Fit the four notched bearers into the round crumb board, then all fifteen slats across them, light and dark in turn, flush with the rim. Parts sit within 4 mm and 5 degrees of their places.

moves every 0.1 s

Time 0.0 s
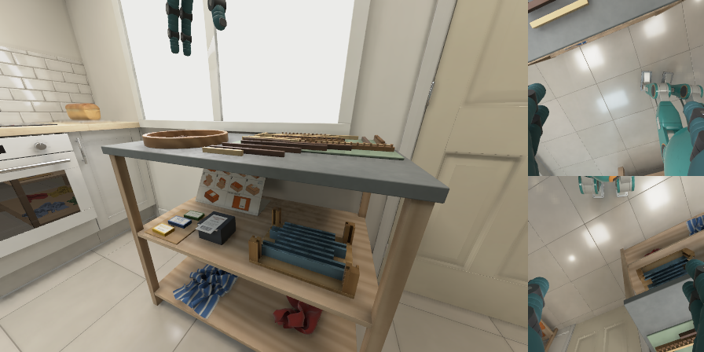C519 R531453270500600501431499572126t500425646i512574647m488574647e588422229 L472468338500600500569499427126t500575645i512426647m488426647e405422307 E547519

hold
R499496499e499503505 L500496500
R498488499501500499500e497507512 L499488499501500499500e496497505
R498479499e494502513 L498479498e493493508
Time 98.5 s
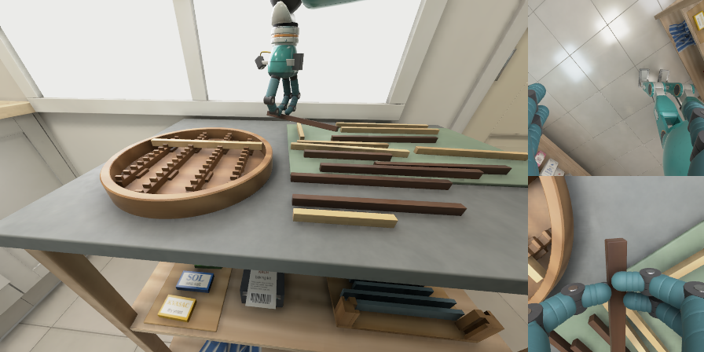C532 R510529372500600500565500576005t500487629i512505627m488514633e576467337 L394470191501600500569499572126t500575645i512426647m488426647e411446127 E454533

R494510535501534500500t500506497m500487492
R494510535501534500500
R494510536501534500500
R494510535501534500500
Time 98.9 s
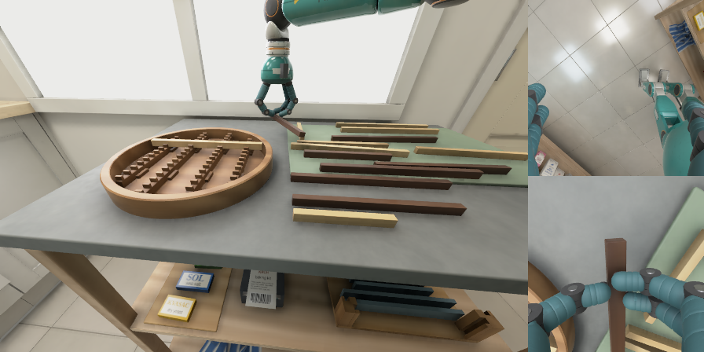C532 R507533387500600500594500534005t500487630i512505627m488513632e564472339 L394470191501600500569499572126t500575645i512426647m488426647e411446127 E454533

R494509533501532500500
R495507525501525500500
R497506517501516500500
R499511509501508500500
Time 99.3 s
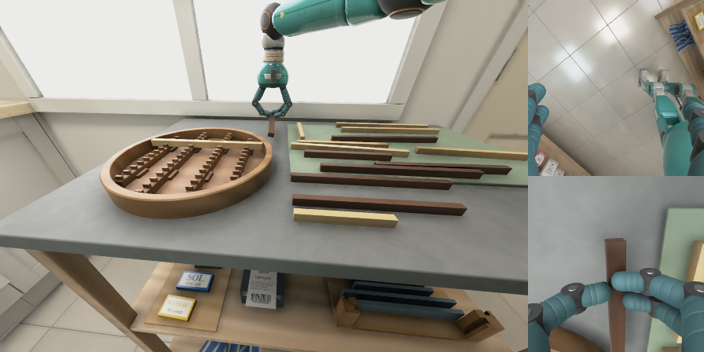C532 R505537398500600500600500497005t500487630i512505627m488513632e551474339 L394470191501600500569499572126t500575645i512426647m488426647e411446127 E454533

R500516503
R501518500
R500516500
R500511500
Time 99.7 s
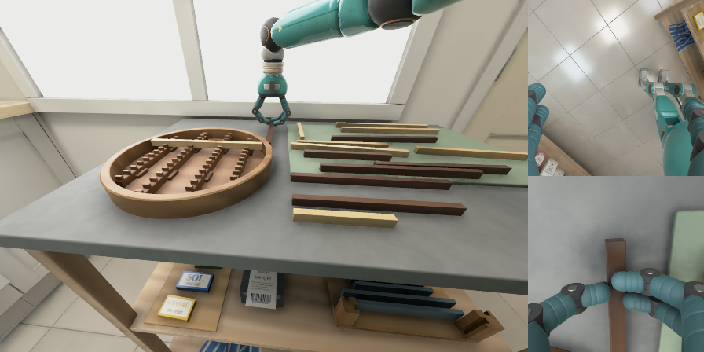C532 R505544399500600501600500495005t500487630i512505627m488513632e549478338 L394470191501600500569499572126t500575645i512426647m488426647e411446127 E454533

R500507500
Rt500508496i500498500m500492496
Rm500498501
R500500500i500498500
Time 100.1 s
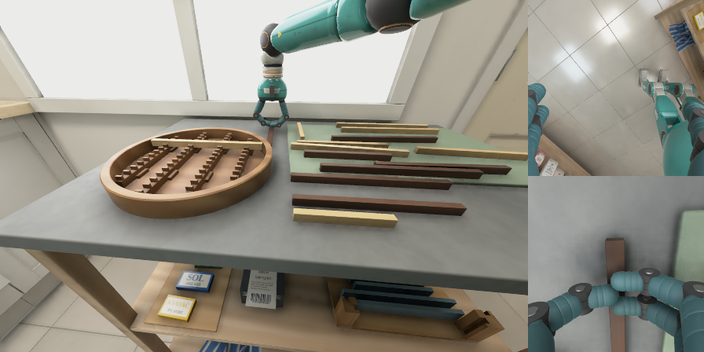C532 R505546399500600501600500495000t500494627i512504628m488503628e549479338 L394470191501600500569499572126t500575645i512426647m488426647e411446127 E454533

Rt500503499i500497500m500497501
Rt500504499m500497500
Rt500504498i500497499
R500498500500501500500t500501499i500500499m500500499
R500494500499502500500t500494501i500508501m500508501
R499492500t500487503i500514502m500513502
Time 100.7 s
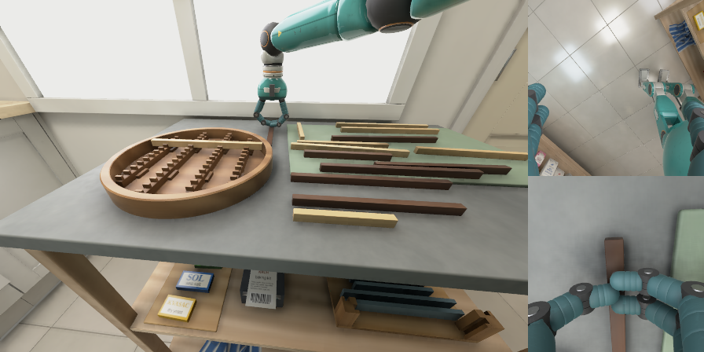C532 R505545399500600500600500493000t500493627i512505628m488504628e549478338 L394470191501600500569499572126t500575645i512426647m488426647e411446127 E454533

R499493500500501500500t500486503i500515502m500514502
R500496500t500490501m500511501
R501498500
hold
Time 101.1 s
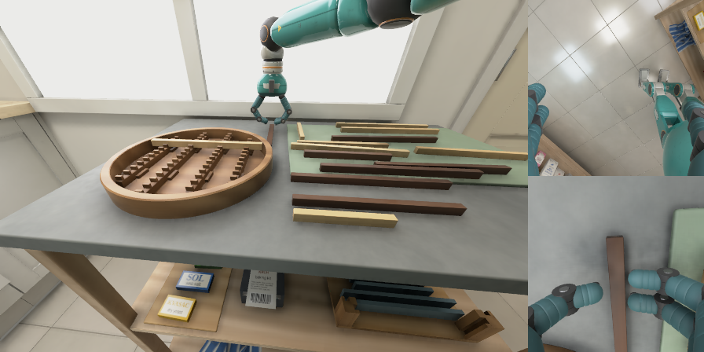C532 R505542399500600500600500492022t500480630i512519630m488518630e549477338 L394470191501600500569499572126t500575645i512426647m488426647e411446127 E454533

hold
hold
hold
R500505500
R500510500
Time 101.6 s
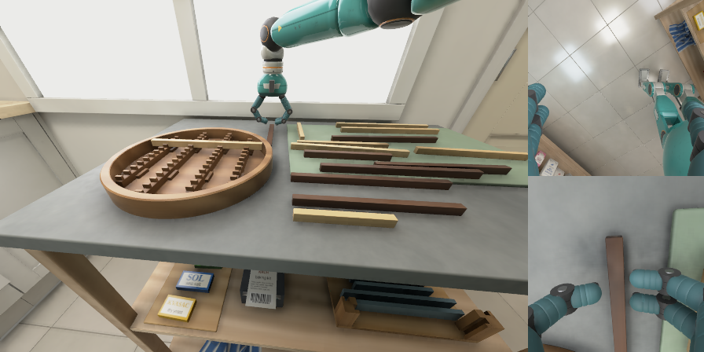C532 R505543399500600500600500492023t500479629i512520630m488519630e549477338 L394470191501600500569499572126t500575645i512426647m488426647e411446127 E454533

R500511500
R500509500
R499506500
hold
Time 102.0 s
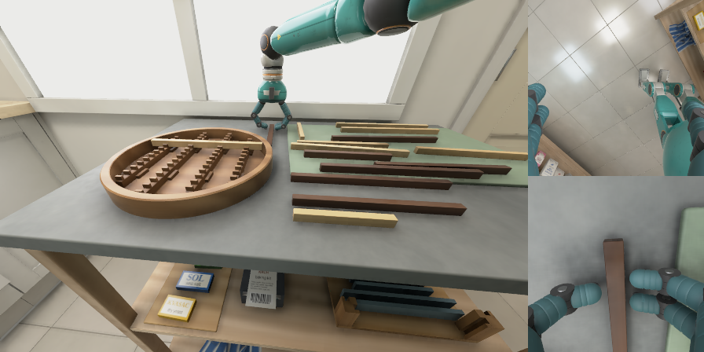C532 R505547399500600500600500492023t500479629i512520630m488519630e548479338 L394470191501600500569499572126t500575645i512426647m488426647e411446127 E454533

R500501500
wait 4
R500501500
R500502500
R500503500
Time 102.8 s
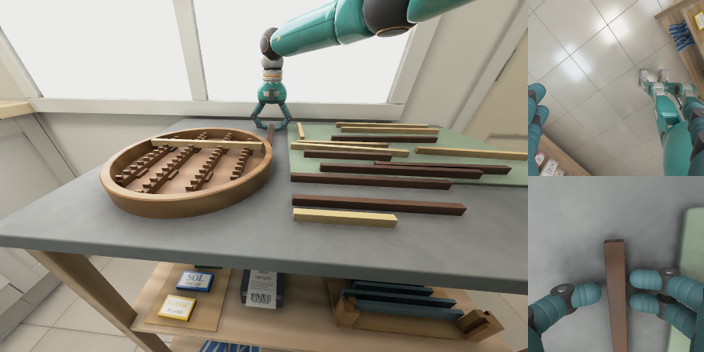C532 R505548399500600500600500493023t500479629i512520630m488519630e548480338 L394470191501600500569499572126t500575645i512426647m488426647e411446127 E454533

R500503500
R500502500
R500501500
R500501500
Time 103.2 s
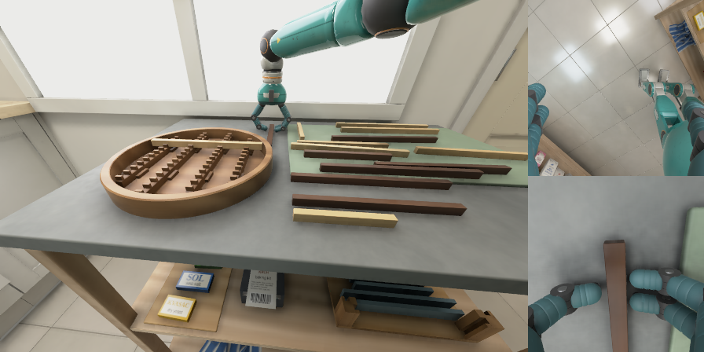C532 R505549399500600500600500493023t500479629i512520630m488519630e547480338 L394470191501600500569499572126t500575645i512426647m488426647e411446127 E454533

hold
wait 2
Rt500506500i500495500m500495500
hold
Ri500495500
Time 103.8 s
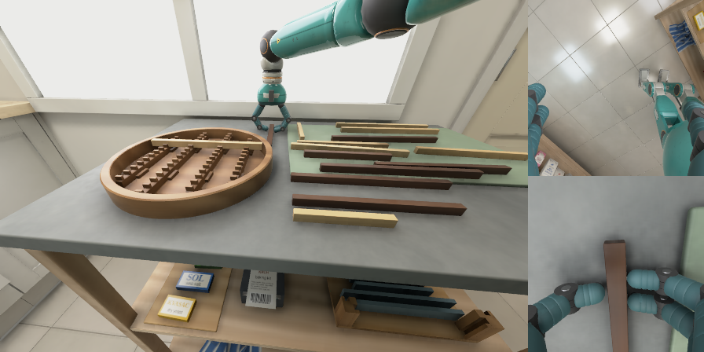C532 R505549399500600500600500493016t500483629i512516630m488516630e547480338 L394470191501600500569499572126t500575645i512426647m488426647e411446127 E454533

Rt500503500i500495500m500495500
Rt500498500i500498500m500500501
Rt500500499i500499499m500499499
Rt500503497i500498498m500498498
Rt500506497i500497498m500496498
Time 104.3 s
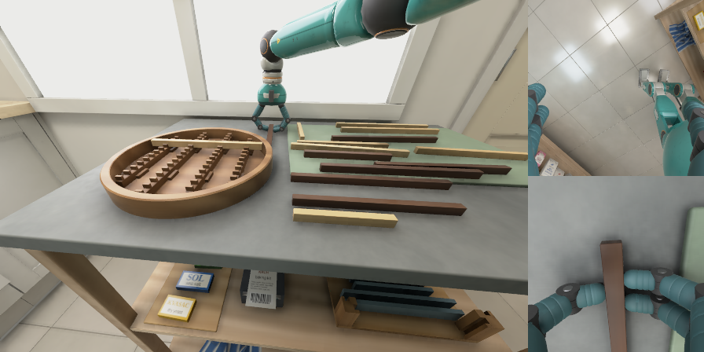C532 R505549399500600500600500492013t500484629i512514630m488514630e547480338 L394470191501600500569499572126t500575645i512426647m488426647e411446127 E454533

R500499500
R500497500t500505498i500495498m500495498
R500489500t500505498
R500479500
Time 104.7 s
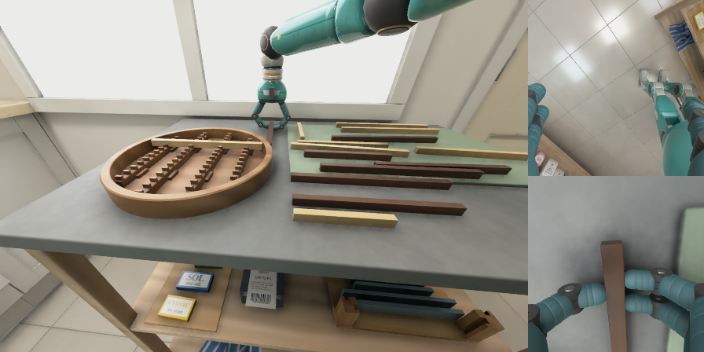C532 R505546399500600500600500492012t500485629i512513630m488514630e548479338 L394470191501600500569499572126t500575645i512426647m488426647e411446127 E454533

R500471500
R500467500
R500468500
R500472500
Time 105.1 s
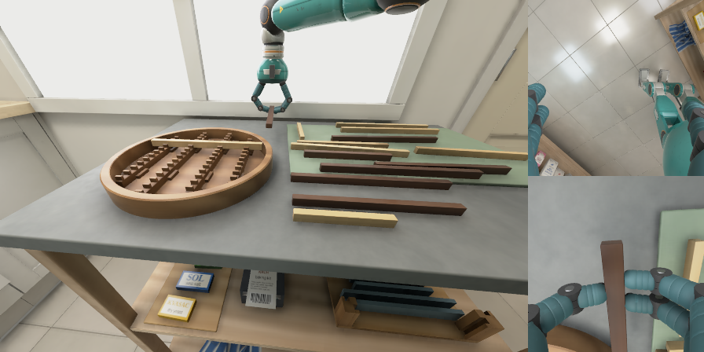C532 R505532399500600501600500492012t500485629i512513630m488514630e550473339 L394470191501600500569499572126t500575645i512426647m488426647e411446127 E454533

R499480499
R499488500
R500495500
R500498500
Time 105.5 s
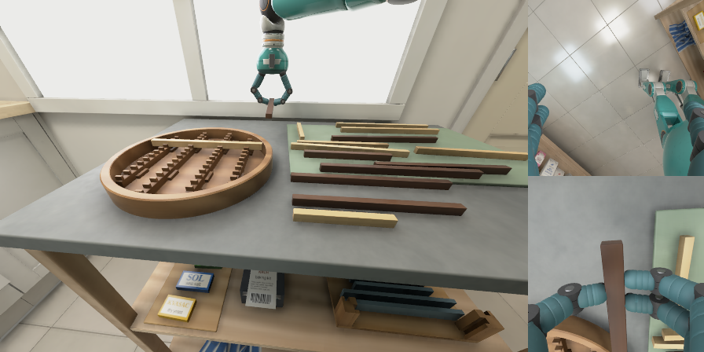C532 R505528399500600500600500492012t500485629i512513630m488514630e550470339 L394470191501600500569499572126t500575645i512426647m488426647e411446127 E454533

hold
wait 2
B500503497
B500506494
B500509492
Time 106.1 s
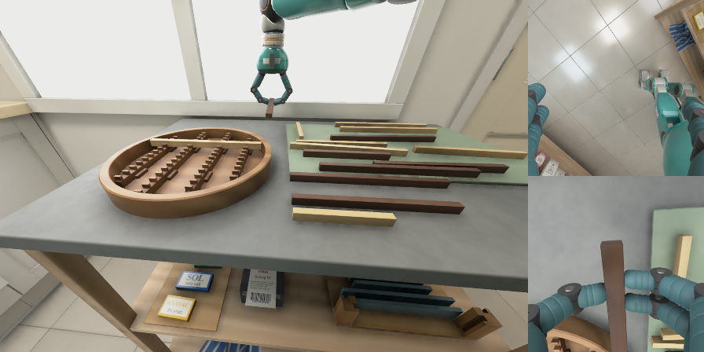C532 R505528399500600500600500492012t500485629i512513630m488514630e550470339 L394470191500600500569500572126t500575645i512426647m488426647e410446127 E454533

B500512489
B500516486
B500518483
B500521481
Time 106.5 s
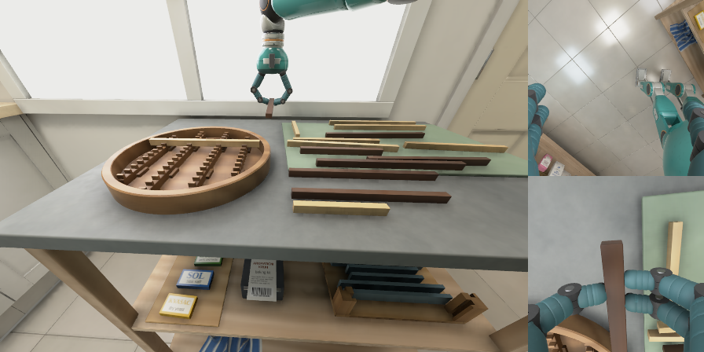C532 R505528399500600500600500492012t500485629i512513630m488514630e550470339 L394470191501600500569500572126t500575645i512426647m488426647e410446127 E454533

B500523479
B500526477
B500528474
B500530472
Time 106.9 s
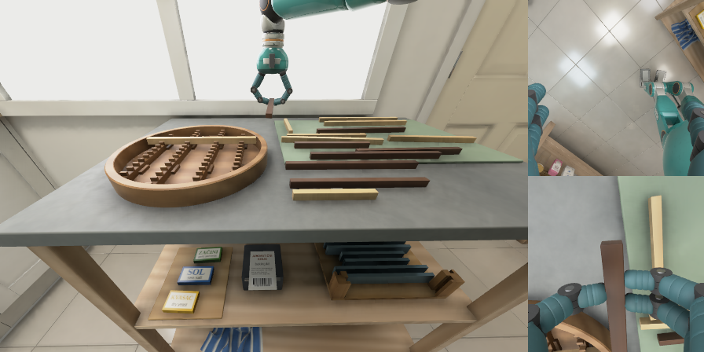C532 R505528399500600500600500492012t500485629i512513630m488514630e550470339 L394470191501600500569500572126t500575645i512426647m488426647e410446127 E454533

B500532470
R500500500 B500534469
B500536468
B500537467
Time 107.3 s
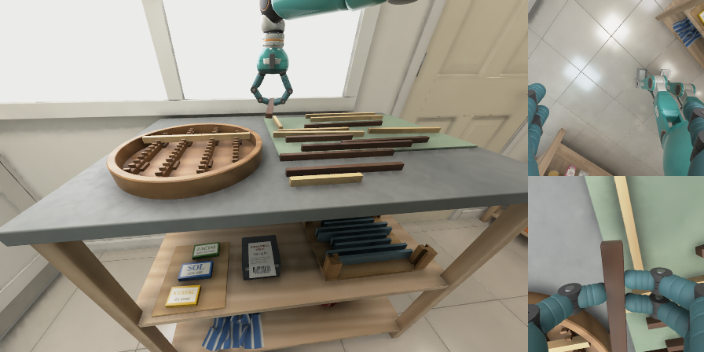C532 R505528399500600500600501492012t500485629i512513630m488514630e550470339 L394470191501600500569500572126t500575645i512426647m488426647e410446127 E454533

B501538465
B501538464
B501539464
B500539464
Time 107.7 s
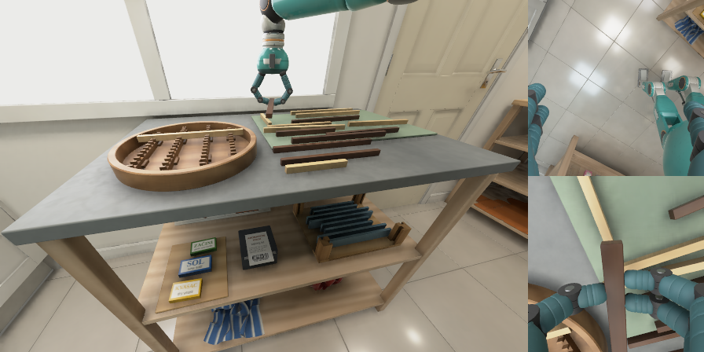C532 R505528399500600500600500492012t500485629i512513630m488514630e550470339 L394470191501600500569500572126t500575645i512426647m488426647e411446127 E454533

B500539464
B501539464
B501539464
B500539465
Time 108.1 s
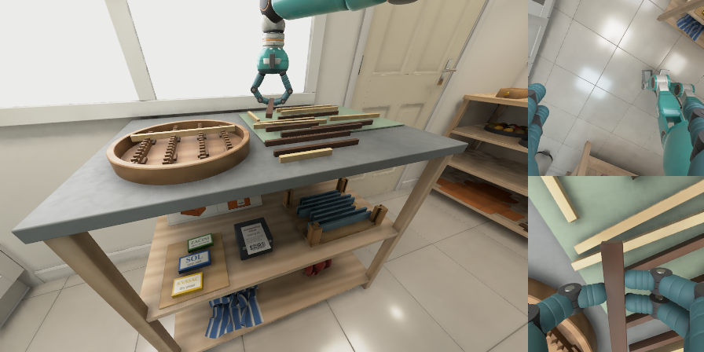C532 R505528399499600500600501492012t500485629i512513630m488514630e550470339 L394470191501600500569500572126t500575645i512426647m488426647e410446127 E454533

B500537466
B501536467
B501535468
B500533469
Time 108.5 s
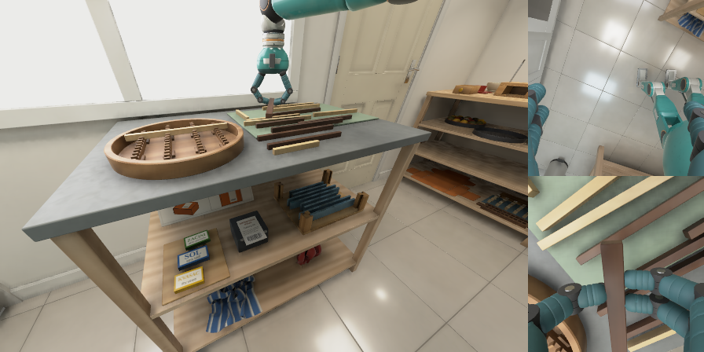C532 R505528399499600501600501492012t500485629i512513630m488514630e550470339 L394470191501600500569499572126t500575645i512426647m488426647e410446127 E454533

B500531471
B500530473
Rt500505498m500494497 B500528475
B500525477
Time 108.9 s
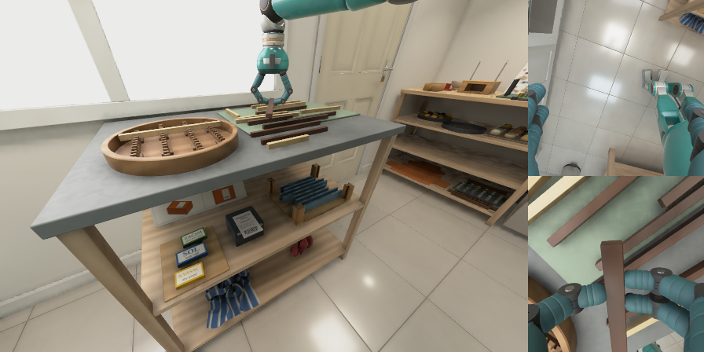C532 R505528399500600501600501492012t500485629i512513630m488513630e550470339 L394470191501600500569499572126t500575645i512426647m488426647e411446127 E454533

B500522479
B500520481
B500517484
B500514487
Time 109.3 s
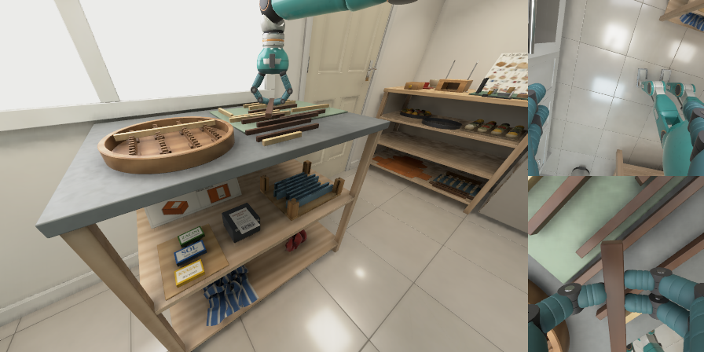C532 R505528399500600501600500492011t500485629i512513630m488513630e551470339 L394470191501600500569499572126t500575645i512426647m488426647e411446127 E454533

B500511490
B500508493
B500505496
hold
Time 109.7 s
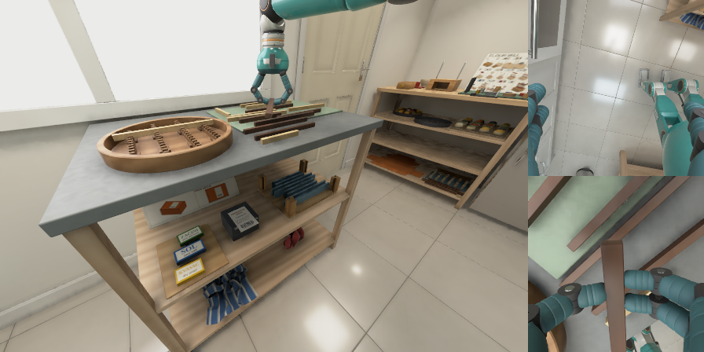C532 R505528399500600501600500492011t500485629i512513630m488513630e551470339 L394470191501600500569499572126t500575645i512426647m488426647e411446127 E454533

hold
hold
hold
hold
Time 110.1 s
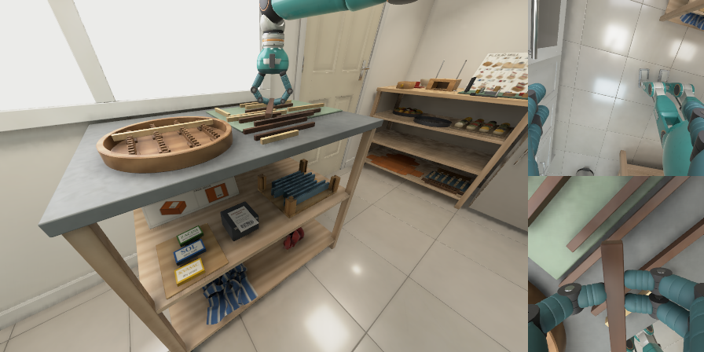C532 R505528399500600500600500492011t500485629i512513630m488513630e550470339 L394470191501600500569499572126t500575645i512426647m488426647e411446127 E454533

R498500496500494500500
R496500491500488500500
R494500484500479500500
R492499478500471500500
